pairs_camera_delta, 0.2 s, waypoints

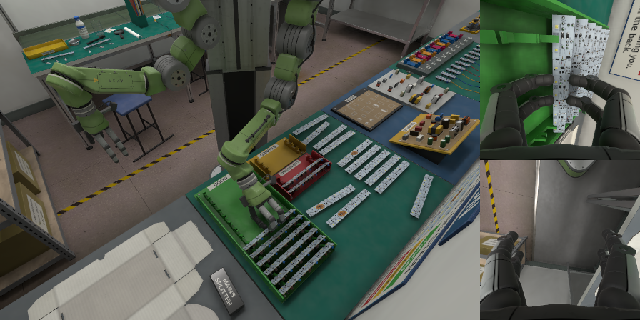R -453 -45 854, 4 67 74, 78 44 -44, 126, tips 18 -74 147, 18 74 147, -18 74 147, -18 -74 147. L 103 205 764, 49 86 9, 39 -13 -91, 19, tips 18 19 130, 18 -16 130, -18 -16 130, -18 18 130. Base. Camera 736, -4 -67 -74

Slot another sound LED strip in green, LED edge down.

R: position x=+0 y=+0 z=+0 | L: position x=+0 y=+0 z=+2 rotation rx=+0.2 ry=+0.1 rz=+0.1 grip=+2 thumb thumb_x=+0 thumb_y=+1 thumb_z=+0 index index_x=+0 index_y=-2 index_z=+0 middle middle_x=+0 middle_y=-2 middle_z=+0 ring ring_x=+0 ring_y=+1 ring_z=+0 | base forward=+0 left=+0 turn_left=+0.0
